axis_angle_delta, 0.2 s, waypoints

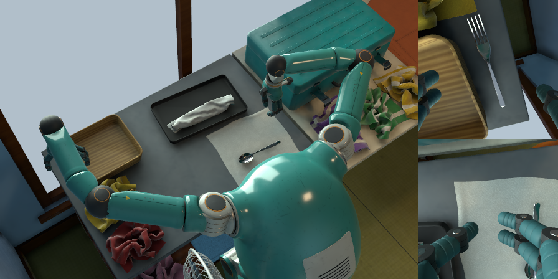R 405 -216 882, -3 0 -100, -100 2 3, 22, tips 0 -20 146, 12 19 147, -12 19 147. L 571 519 888, 0 0 -100, 31 95 0, 110, tips 0 65 146, 12 -63 147, -12 -63 147. Base. Camera -403 595 2466, 43 -29 -85, -53 -85 2

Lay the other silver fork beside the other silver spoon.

right position: 0.0 0.0 0.0; rotation: 0.40 0.62 -0.68 0.4; thumb: 0.0 0.0 0.0; index: 0.0 0.1 0.0; middle: 0.0 0.0 0.0
left position: 0.9 4.5 -1.9; rotation: 0.02 -0.01 1.00 16.7; thumb: 0.0 0.0 0.0; index: 0.0 0.0 -0.1; middle: 0.0 0.0 -0.1
base: -0.1 0.0 0.0
